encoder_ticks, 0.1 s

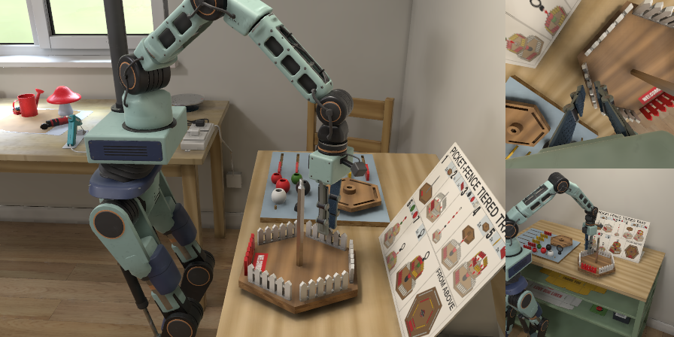R joints 39 49 14 87 -15 47 14, 516 -276 87, -2 0 -100, -55 -84 1, 24. Torso joints 399. Base. Camera 446 -1336 701, -9 91 -41, 100 9 -2
2489,2603,2206,3037,1878,2582,2209,24,399,0,0,2048

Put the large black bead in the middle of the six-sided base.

2475,2550,2211,3053,1871,2616,2279,53,400,0,0,2048
